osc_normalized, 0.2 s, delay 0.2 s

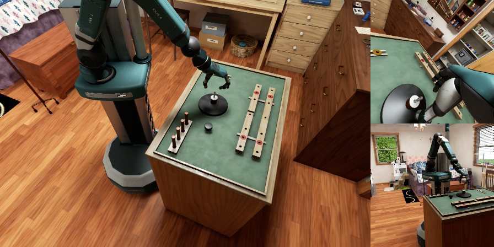R 84 526 138, 1 3 -100, 6 100 4, 68, tips 16 0 123, 19 99 125, 5 66 117. Base. Camera 781 401 767, -61 -2 -79, -2 100 -1

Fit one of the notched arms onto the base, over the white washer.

[0.000, 0.000, 0.000, 0.000, 0.000, 0.000, -1.00, -0.009, -0.007, -0.005, 0.000, 0.000, 0.000, 0.004, 0.036, -0.005, 0.000, 0.000, 0.000]
